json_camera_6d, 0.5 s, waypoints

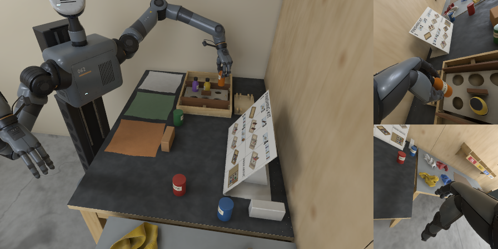R -489 116 808, -1 77 64, 78 40 -47, 96, tips 17 -13 122, 29 106 123, 6 107 125, -18 107 121. L 205 -296 1417, -1 77 63, -43 -58 70, 32, tips 17 -22 123, 26 -70 125, 6 -70 124, -13 -42 56. Base. Camera 1679, 1 -77 -64
{"right": {"position": [-0.489, 0.116, 0.808], "rotation": [0.620, -0.497, 0.607, 0.785, 0.402, -0.471], "gripper": 0.096, "thumb": [0.017, -0.013, 0.122], "index": [0.029, 0.106, 0.123], "middle": [0.006, 0.107, 0.125], "ring": [-0.018, 0.107, 0.121]}, "left": {"position": [0.205, -0.296, 1.417], "rotation": [-0.905, 0.261, -0.336, -0.426, -0.577, 0.697], "gripper": 0.032, "thumb": [0.017, -0.022, 0.123], "index": [0.026, -0.070, 0.125], "middle": [0.006, -0.070, 0.124], "ring": [-0.013, -0.042, 0.056]}, "base": [0.000, 0.000, 0.000]}

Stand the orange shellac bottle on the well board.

{"right": {"position": [-0.490, 0.116, 0.807], "rotation": [0.620, -0.497, 0.607, 0.785, 0.403, -0.471], "gripper": 0.096, "thumb": [0.017, -0.013, 0.122], "index": [0.029, 0.106, 0.124], "middle": [0.006, 0.107, 0.125], "ring": [-0.018, 0.107, 0.121]}, "left": {"position": [0.197, -0.292, 1.456], "rotation": [-0.957, 0.174, -0.230, -0.288, -0.614, 0.734], "gripper": 0.017, "thumb": [0.019, -0.041, 0.119], "index": [0.025, -0.060, 0.123], "middle": [0.006, -0.061, 0.121], "ring": [-0.013, -0.042, 0.057]}, "base": [0.000, 0.000, 0.000]}
